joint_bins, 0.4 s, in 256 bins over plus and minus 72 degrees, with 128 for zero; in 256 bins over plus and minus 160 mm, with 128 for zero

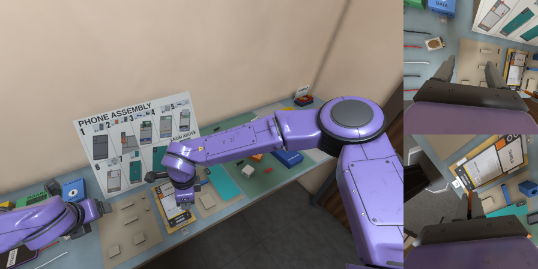R joints 111 22 62 106 82 79 -33, 440 -39 895, 0 0 -100, 100 -7 0, 11. L joints 141 55 26 136 47 57 85, 456 224 909, 49 -3 -87, 22 -96 15, 70. Torso joints 727. Base. Camera 132 -19 1451, 73 -17 -66, -22 -97 0

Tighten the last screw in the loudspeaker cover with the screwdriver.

130 128 126 129 130 125 47 0 128 128 128 128 128 128 128 189 128 128 128 128
